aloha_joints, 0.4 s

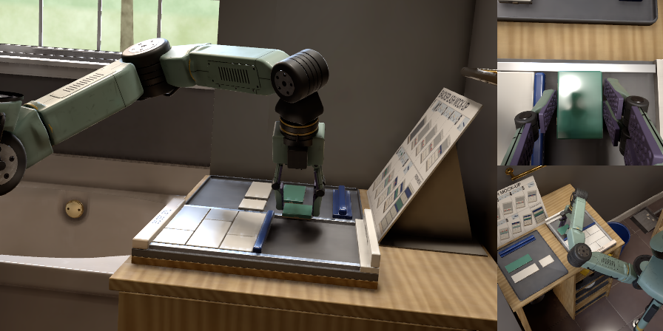R joints -35 115 87 96 86 104 -129, 757 -51 75, 18 37 -91, 94 -35 5, 51. Torso joints 570. Base. Camera 378 -1171 360, 24 95 -19, 97 -23 7
[-0.615, 2.001, 1.513, 1.675, 1.495, 1.821, -2.250, 0.42, 0.570, 0.000, 0.000, 0.000]

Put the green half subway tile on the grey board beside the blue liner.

[-0.615, 1.977, 1.540, 1.701, 1.517, 1.796, -2.273, 0.35, 0.570, 0.000, 0.000, 0.000]
